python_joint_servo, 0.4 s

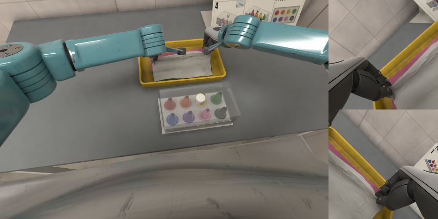R joints 67 51 -82 102 30 -55 66, 559 -245 67, 10 1 -99, 99 3 10, 0, tips 13 42 124, 21 50 126, 4 55 124. L joints 75 4 -93 76 27 -74 85, 562 -38 68, 10 0 -100, -100 -1 -10, 0, tips 16 -37 125, 22 -50 126, 4 -45 124. Torso joints 334. Base. Head -9 66. Camera 118 -9 546, 40 -6 -91, -15 -99 0
right.servo_j([1.163, 0.895, -1.429, 1.772, 0.521, -0.955, 1.144])
right.gripper.move(0.000)
right.move_thumb(0.013, 0.042, 0.124)
right.move_index(0.021, 0.050, 0.126)
right.move_middle(0.004, 0.055, 0.124)
left.servo_j([1.309, 0.066, -1.616, 1.333, 0.478, -1.290, 1.482])
left.gripper.move(0.000)
left.move_thumb(0.016, -0.037, 0.125)
left.move_index(0.022, -0.050, 0.126)
left.move_middle(0.004, -0.045, 0.124)
torso.move(0.334)
base.move(0.000, 0.000, 0.000)
head.move(-0.150, 1.149)

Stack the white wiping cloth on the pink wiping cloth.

right.servo_j([1.156, 0.828, -1.433, 1.634, 0.525, -0.889, 1.109])
right.move_thumb(0.019, 0.071, 0.109)
right.move_index(0.018, 0.028, 0.115)
right.move_middle(0.005, 0.049, 0.121)
left.servo_j([1.303, 0.019, -1.641, 1.174, 0.491, -1.178, 1.451])
left.move_thumb(0.019, -0.071, 0.109)
left.move_index(0.018, -0.028, 0.114)
left.move_middle(0.005, -0.038, 0.120)
head.move(-0.151, 1.149)
